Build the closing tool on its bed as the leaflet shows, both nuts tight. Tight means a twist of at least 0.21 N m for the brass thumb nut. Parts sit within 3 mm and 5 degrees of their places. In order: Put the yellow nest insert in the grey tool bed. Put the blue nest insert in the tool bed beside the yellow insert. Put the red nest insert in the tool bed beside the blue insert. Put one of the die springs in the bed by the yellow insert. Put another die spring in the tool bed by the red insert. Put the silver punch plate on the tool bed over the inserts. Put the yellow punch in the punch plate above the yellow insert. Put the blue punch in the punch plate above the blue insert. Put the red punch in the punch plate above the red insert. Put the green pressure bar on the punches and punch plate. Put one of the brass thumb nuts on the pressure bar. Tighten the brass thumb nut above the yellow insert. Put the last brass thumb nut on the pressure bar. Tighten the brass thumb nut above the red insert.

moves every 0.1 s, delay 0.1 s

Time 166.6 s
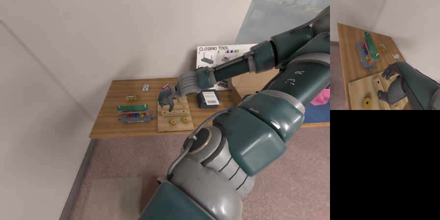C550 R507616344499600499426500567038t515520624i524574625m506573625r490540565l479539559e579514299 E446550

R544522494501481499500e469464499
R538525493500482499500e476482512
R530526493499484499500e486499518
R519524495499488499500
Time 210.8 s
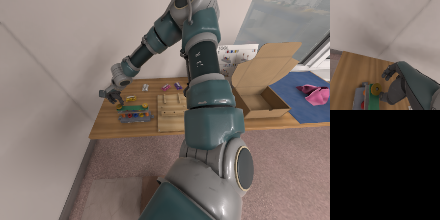C550 R433617352502600500410501544042t501515623i523571626m506571625r490540566l478539560e514518335 E446550

R515500473t518512501
R527503491t506506500
R529503509t500501500e549502497
R524502524t498499500
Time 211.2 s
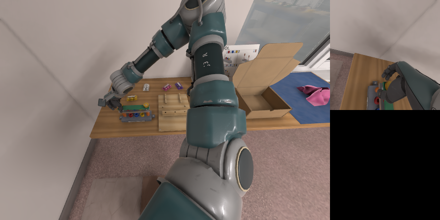C550 R441616344500600500410500544036t517523625i523572625m507576626r490540566l478539560e527520336 E446550

R512505535m498491498
R499506537m496482497e500493496
R486505527i497489499m498486497e493501501
R470501509m499498499e488504503
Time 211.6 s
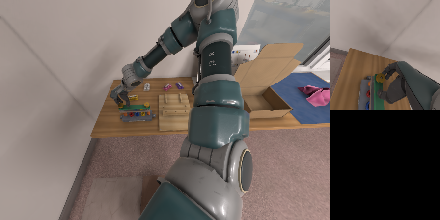C550 R443617356500600499410501544035t516522625i524574626m506571625r490540566l478539560e524518335 E446550

R466502489t499500500i500499500m500502501
R471502474m500504501
R487502467i500501500
R502501463t512505500m500501500
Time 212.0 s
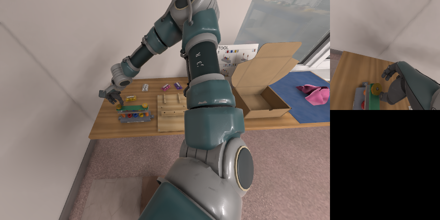C550 R432617352502600500410501544041t501515623i524571625m506571625r490540566l478539560e515518335 E446550

R515500473t517511500
R527502491
R529503510t500501500
R524503524
